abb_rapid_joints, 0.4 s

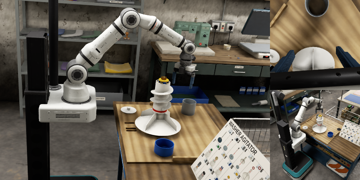R joints -3 36 82 0 62 133, 668 32 237, -1 0 -100, 76 -65 0, 100. Torso joints 513. Base. Camera 88 -1752 917, 16 91 -37, 99 -13 9
MoveAbsJ [-3.0,36.3,82.2,-0.1,62.0,133.5], vmax, fine, tool0;
g_MoveTo 99.7;
Set_torso [513.1];
Set_base [0.0,0.0,0.0];

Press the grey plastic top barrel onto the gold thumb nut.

MoveAbsJ [-7.8,51.9,65.2,0.3,62.9,136.4], vmax, fine, tool0;
Set_base [0.1,0.0,0.0];
